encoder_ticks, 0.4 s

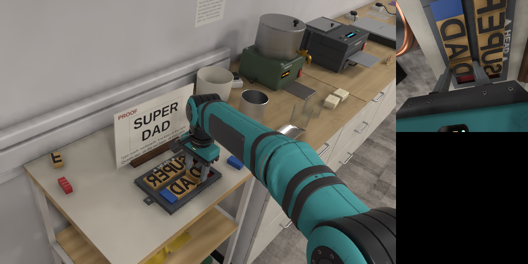R joints 24 4 105 0 70 62, 631 -254 44, 0 0 -100, 100 7 0, 50. Camera 149 295 759, 53 -59 -61, -68 -73 11
2321,2095,3246,2047,2847,2753,50

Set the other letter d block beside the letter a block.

2316,2096,3258,2044,2833,2758,40
